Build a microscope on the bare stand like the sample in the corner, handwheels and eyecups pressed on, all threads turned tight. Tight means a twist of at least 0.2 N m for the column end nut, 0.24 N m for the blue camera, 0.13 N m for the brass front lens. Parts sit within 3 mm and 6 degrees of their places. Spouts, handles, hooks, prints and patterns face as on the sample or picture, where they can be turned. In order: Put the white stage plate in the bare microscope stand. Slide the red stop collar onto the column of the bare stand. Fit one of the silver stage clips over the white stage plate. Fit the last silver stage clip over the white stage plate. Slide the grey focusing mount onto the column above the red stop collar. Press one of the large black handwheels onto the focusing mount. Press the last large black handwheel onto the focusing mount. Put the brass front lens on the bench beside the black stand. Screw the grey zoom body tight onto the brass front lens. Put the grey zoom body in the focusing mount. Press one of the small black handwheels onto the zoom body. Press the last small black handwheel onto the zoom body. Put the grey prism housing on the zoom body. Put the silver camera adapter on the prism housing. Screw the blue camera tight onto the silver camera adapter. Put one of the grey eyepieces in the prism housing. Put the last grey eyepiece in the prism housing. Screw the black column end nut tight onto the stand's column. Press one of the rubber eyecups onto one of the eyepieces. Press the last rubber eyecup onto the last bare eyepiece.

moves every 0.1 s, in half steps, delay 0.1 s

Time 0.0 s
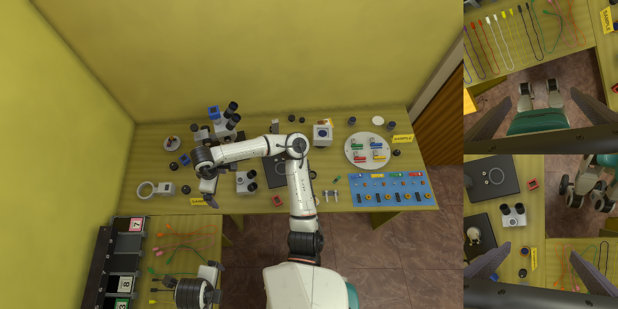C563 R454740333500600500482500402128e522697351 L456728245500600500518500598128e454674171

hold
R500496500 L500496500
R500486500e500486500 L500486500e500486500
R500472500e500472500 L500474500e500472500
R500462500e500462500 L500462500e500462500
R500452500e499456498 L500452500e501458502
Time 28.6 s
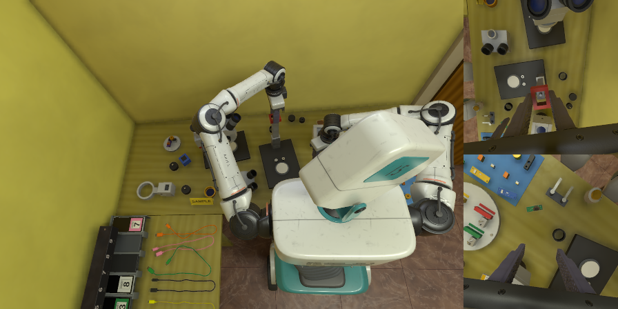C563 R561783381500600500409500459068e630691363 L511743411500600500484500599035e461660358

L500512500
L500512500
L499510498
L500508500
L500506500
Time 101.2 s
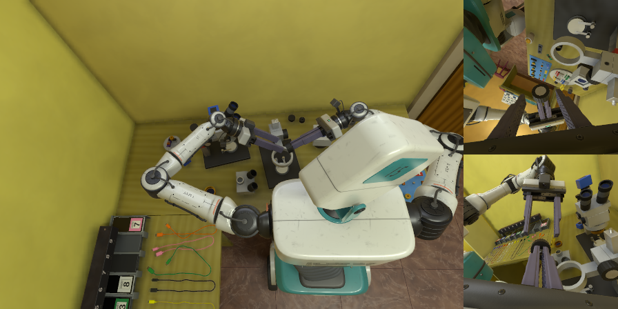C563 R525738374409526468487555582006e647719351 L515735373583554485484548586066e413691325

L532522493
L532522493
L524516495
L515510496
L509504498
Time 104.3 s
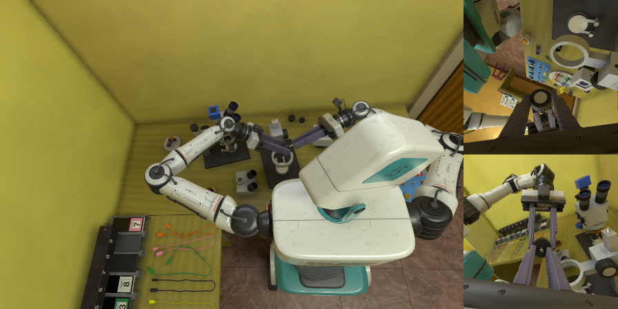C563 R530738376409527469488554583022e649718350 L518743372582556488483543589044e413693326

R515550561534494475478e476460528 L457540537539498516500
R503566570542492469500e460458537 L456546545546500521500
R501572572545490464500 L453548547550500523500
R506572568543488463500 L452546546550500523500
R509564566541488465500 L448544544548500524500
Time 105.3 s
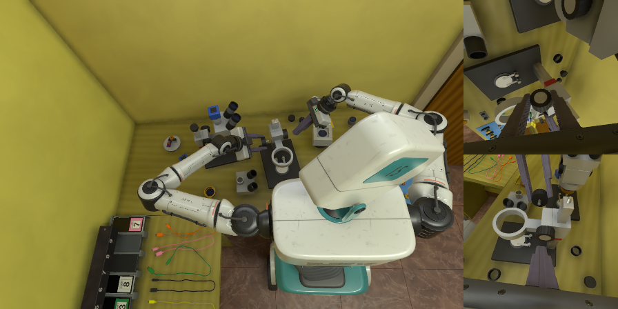C563 R532767405442581490484501599000e628704364 L497765397553572544483458589044e409695316

R498504501 L501514529518500511500e510494523
R500500500 L502506516
hold
hold
hold
hold
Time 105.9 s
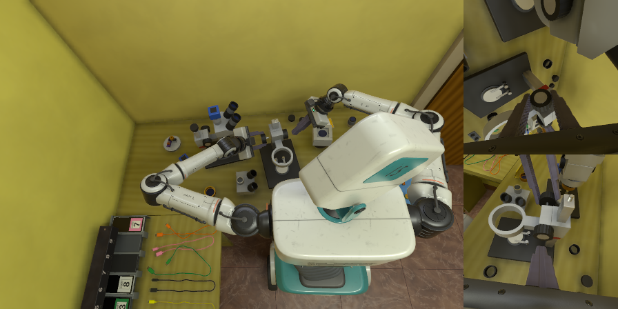C563 R531767405444582490484500599000e627704364 L497767401550571549486450586044e410695320

R494500499 L503500500501500502500
R490500497 L504500499
R489500498 L506500501501498502500
R489500498 L506500501
R489498498 L506500501
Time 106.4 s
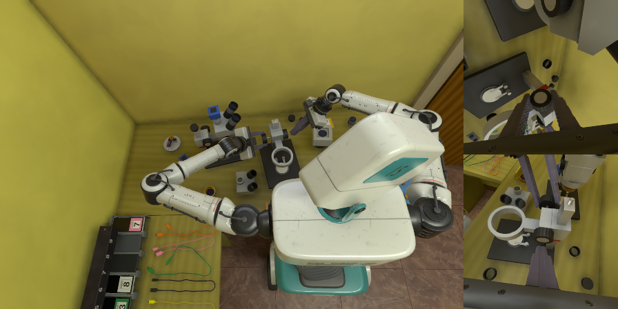C563 R529767405444582490484500599000e625704365 L498767401549571550485450585044e411695321

R489498498 L506500501
R489498498 L506500501
R489500498 L506500501
R493500500 L507500500
L507500500
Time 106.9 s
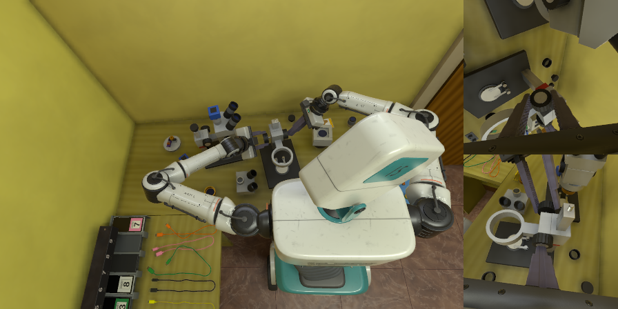C563 R526767405444582490484500599000e623703365 L500767401549571551485450585044e411695322

L508500501
L508500501
L511502502
L512502503
L508502501
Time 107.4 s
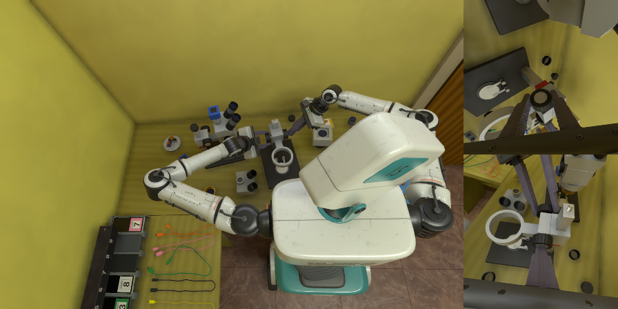C563 R527767405444582490484500599000e623703365 L502767401549571551485449585044e412695324

L507502502
hold
L503502500
hold
hold
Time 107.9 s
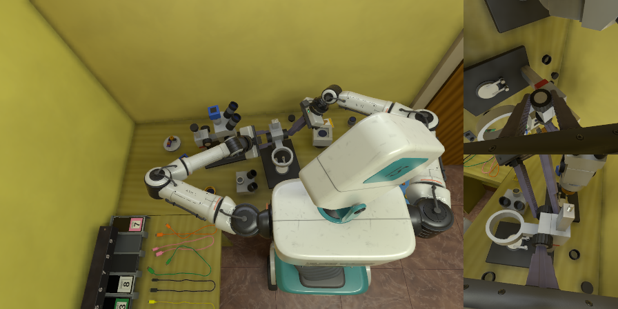C563 R527767405444582490484500599000e623703365 L503767401549571551485449585044e413695325

R494500499 L508502501
R489500498 L511500502
R485500496 L517500502500500500500
R481500494500500503500 L522500503
R481498494
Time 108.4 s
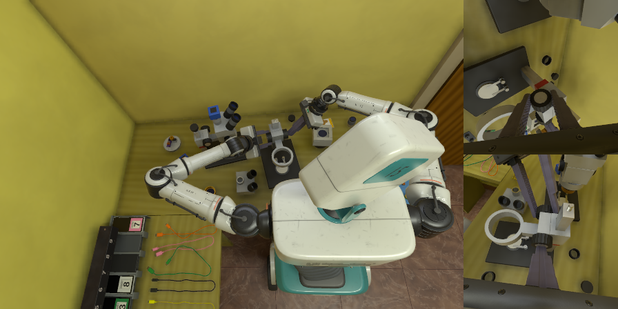C563 R526768405445583491484500599000e623703365 L503767401547572551485449585044e413695326

hold
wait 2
R477498492 L527500502504506495500
R474498492 L530498503502508493500
R471496491 L532498503502508493500
L535498504502506493500
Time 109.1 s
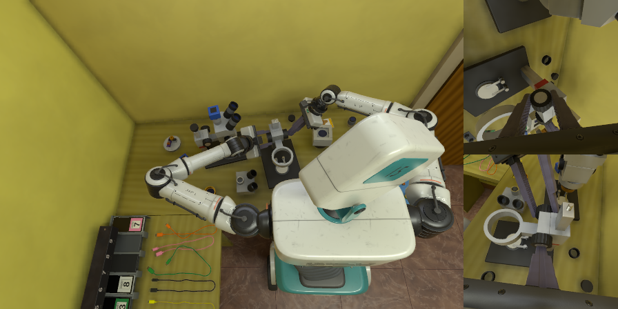C563 R526768405446583492485500599000e622703365 L503767402548572551485449585044e413695326

R470496490 L537498503
hold
hold
hold
R484498495498500504500 L518500501502504496500
R496500498498500501500 L504500499502500499500
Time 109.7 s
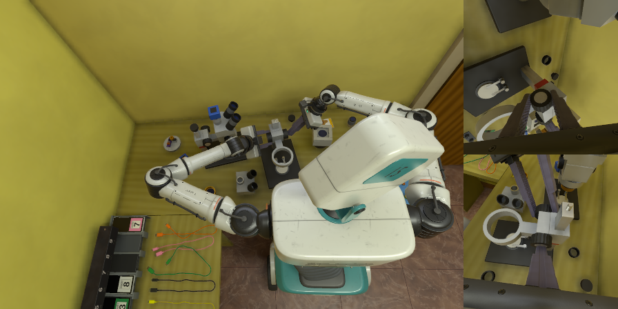C563 R526768405446584492485500599000e622702366 L503767401547572551485449585044e413695326

R502502499 L499500498500500500500
R504502499 L496500498
hold
hold
hold
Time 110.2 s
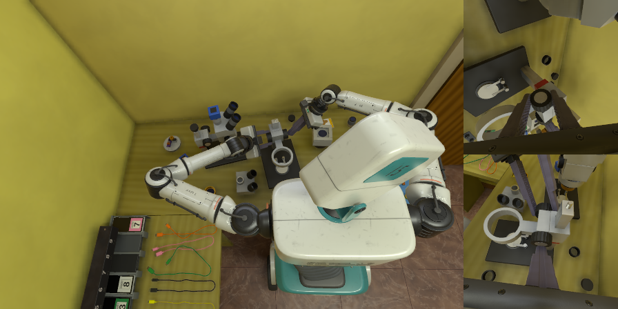C563 R527768405446584491485501599000e623703365 L503767401547572551485449585044e413695325

L499500498501498502514
L502500499
L502500499500500500500
hold
hold
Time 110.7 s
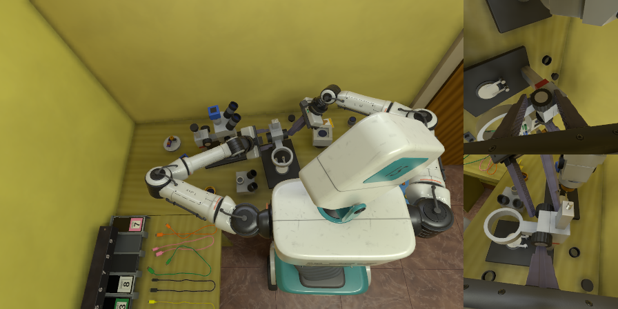C563 R527768405446584491485501599000e622703365 L503767401547572551485449585058e413695326

hold
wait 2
R524490502 L482484489
R551482502500500497500 L460470473497498500500
R576486485502500493500 L435480453487488500500
R593500468503500488500 L417502442473476498514
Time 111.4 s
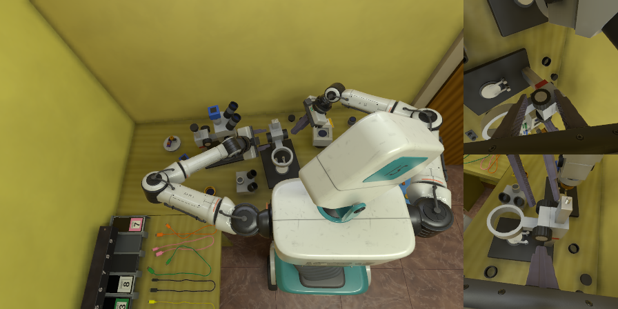C563 R534765405447584492485500599000e631701363 L497763397546573551483451585058e409695314

R604514455501500482500e576470468 L409526441463468497500
R608520447502500479500 L409544441459462498500
R608524444503500478500 L407554442457456499500
R607526440503500478500 L407554442457454502500
R606528438500498477500 L407552442459452505500
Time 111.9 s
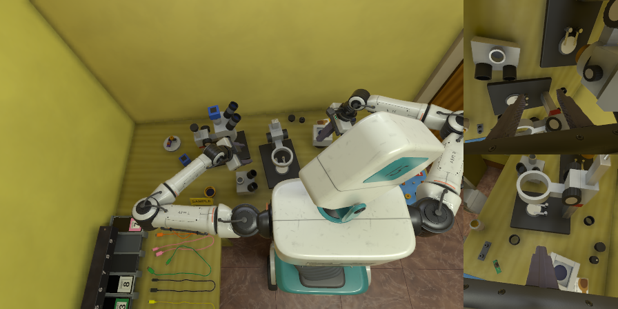C563 R563770392462593496486499599000e652694351 L472772381532587536452482586072e406698297

R605528440500498477500 L408550444462450506500
R605528440502500476500e552490446 L407546445464450509500
R606528441502500476500e551488445 L405542443467450512500
R606526441502500476500 L403538443469450515500e503502478
R601526442502500479500 L401536444472452516500
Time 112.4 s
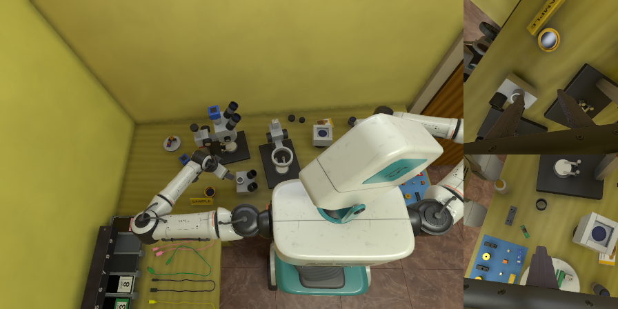C563 R592777375483598498486499599000e667692335 L446785365513598515418503557072e406700289

R588524447500500480500 L413538450476458515500
R573516458501500482500 L427540459481466514500
R559514469502500486500 L455544476490478510500
R542512476500500490500e514498472 L481540492496490505500
R522508486 L496524498
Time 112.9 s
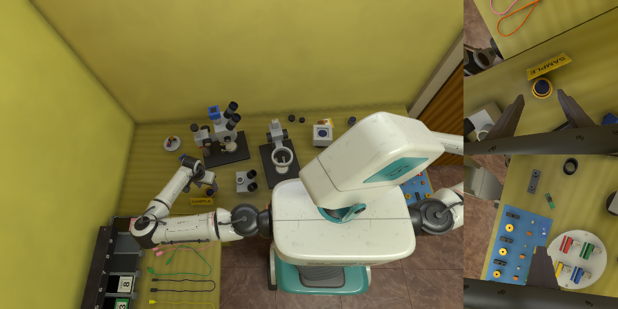C563 R613783363498600500486499599000e675694322 L428796355500600500404500528072e406700289

hold
hold
L500500500
L500502500
L498516501
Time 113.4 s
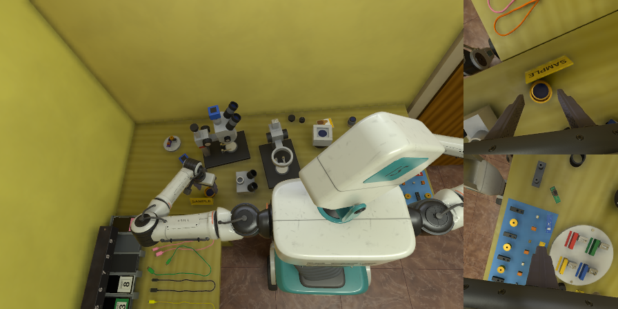C563 R615783362499600500486500599000e675694322 L428798354500600500404500527072e406700289

L500532503
L501538502499502498500
L500538500
L500530500
L500520500
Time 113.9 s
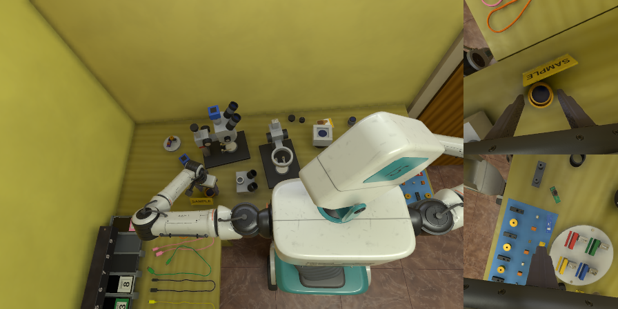C563 R615783362499600500486500599000e675694322 L428807355500600499404500528072e406700295

L500510500
hold
hold
L500500500500500500460
L500500500500500500460
L500500500500500500460
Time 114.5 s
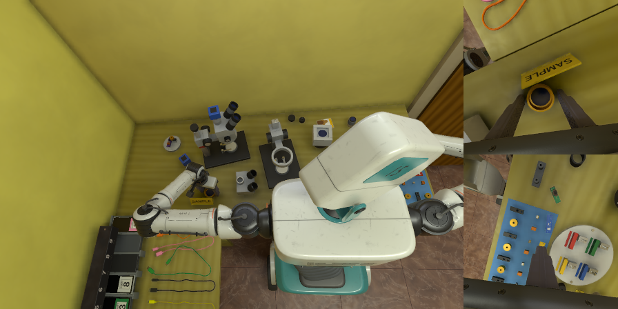C563 R615783362499600500486500599000e675694322 L428809355500600500404500528063e406700296

L500500500500500500460
L500500500500500500490
L500500500500500500490
L500500500500500500490
L500494500
L500488500
L501480502
L500472500
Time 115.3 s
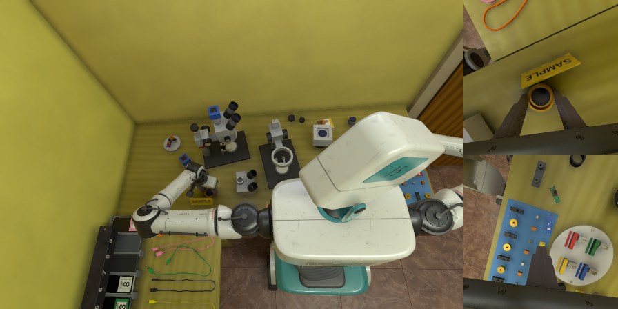C563 R615783362499600500486500599000e675694322 L428807355500600500404500528055e406700295

L500466500
L500466500
L500480500
hold
L500500500
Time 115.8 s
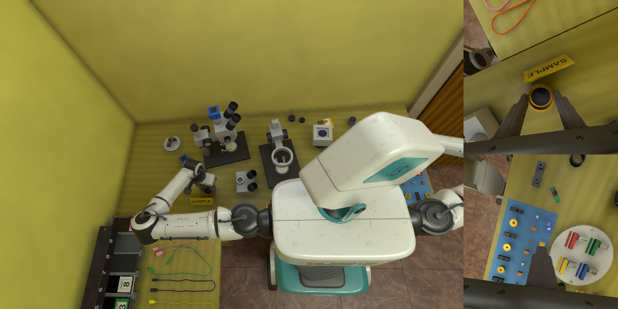C563 R615783362499600500486500599000e675694322 L428800355500600500404500528055e406700291

hold
L504496499
L522482496497504500500
L543466491493510500500
L570454480490516500500
L592450469486518498500
